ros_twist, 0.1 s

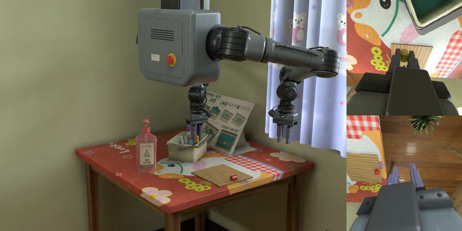R 440 -180 212, 0 0 -100, 15 -99 0, 29. L 299 222 158, 0 0 -100, 98 -20 0, 21. Base. Camera -1212 -1383 815, 63 74 -24, 76 -65 0

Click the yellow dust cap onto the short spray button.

right_twist: {linear: {x: 0.000, y: 0.000, z: 0.000}, angular: {x: 0.00, y: 0.00, z: 0.00}}
right_gripper: {position: 0.029}
left_twist: {linear: {x: 0.099, y: 0.205, z: 0.008}, angular: {x: -0.01, y: 0.00, z: 0.61}}
left_gripper: {position: 0.000}
cmd_vel: {linear: {x: 0.000, y: 0.000}, angular: {z: 0.00}}
